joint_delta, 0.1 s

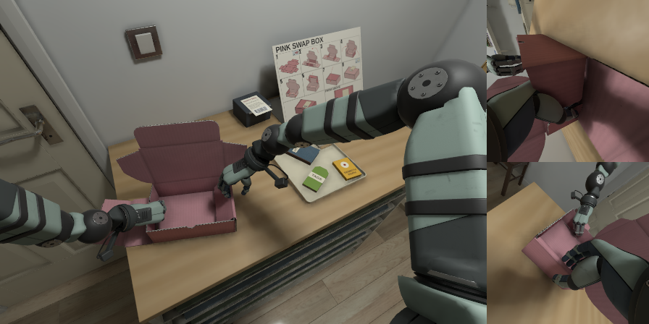R joints 123 24 27 99 -2 -26 -88, 489 -92 88, 1 1 -100, 11 99 1, 28, tips 13 19 105, 18 60 105, 3 60 105, -10 60 102. L joints 115 10 -4 105 -42 15 -125, 528 139 20, 67 2 -74, 8 99 11, 0, tips 8 -28 105, 18 -37 104, 4 -39 104, -10 -39 101. Torso joints 765. Base. Head -14 49. Camera 126 -20 635, 64 -16 -75, -25 -97 0

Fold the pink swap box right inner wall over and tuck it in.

R491496500493498501499499t500500500i500500500m500500500r500500500 L480503501488499502493500t507479492i499505498m500502499r500501500 T499 E500500
